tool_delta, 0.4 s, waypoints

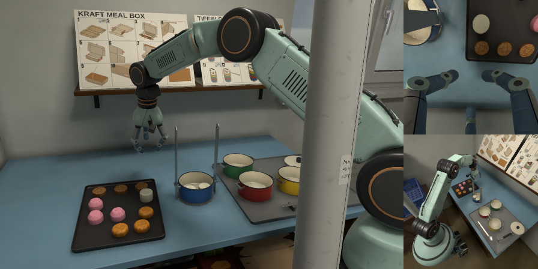R -166 380 848, -4 99 16, -98 -7 20, 64, tips 0 -31 147, 25 14 147, -52 31 147. Base. Camera 545, 1 37 93, 100 -3 0

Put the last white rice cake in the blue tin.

R552487547508496552496t500493500i508505500m520488500 B500500500
